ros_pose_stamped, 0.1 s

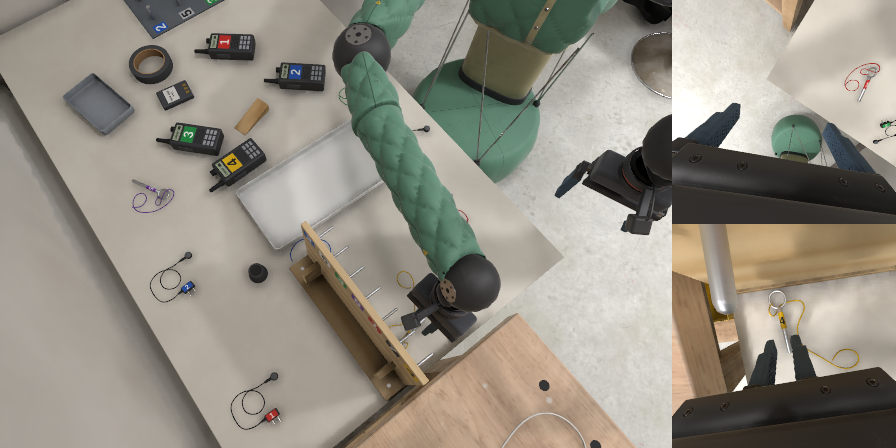R 994 153 43, 25 -7 -97, -28 -96 0, 20. L 696 297 203, 0 0 -100, 0 -100 0, 110. Camera 1172 72 916, -28 -18 -94, -53 85 0
right_pose: {position: {x: 0.9940, y: 0.1525, z: 0.0429}, orientation: {x: 0.982, y: -0.139, z: 0.129, w: 0.017}}
right_gripper: {position: 0.0204}
left_pose: {position: {x: 0.6956, y: 0.2975, z: 0.2026}, orientation: {x: 1.000, y: 0.000, z: -0.001, w: 0.000}}
left_gripper: {position: 0.1100}

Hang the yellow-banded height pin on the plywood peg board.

right_pose: {position: {x: 1.0013, y: 0.1501, z: 0.0238}, orientation: {x: 0.982, y: -0.139, z: 0.128, w: 0.017}}
right_gripper: {position: 0.0148}
left_pose: {position: {x: 0.6964, y: 0.2976, z: 0.2019}, orientation: {x: 1.000, y: 0.000, z: -0.001, w: 0.000}}
